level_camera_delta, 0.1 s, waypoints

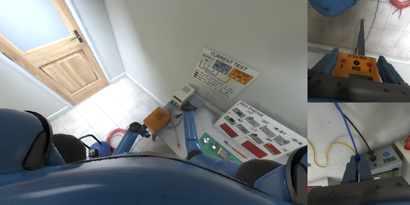R 301 838 384, 30 93 20, -53 -1 85, 10. L -73 842 241, 19 97 18, -70 0 71, 94. Base. Camera 906, 0 85 53, 100 0 0

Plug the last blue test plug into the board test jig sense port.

R458503543499477500490 L499500500 B500500500
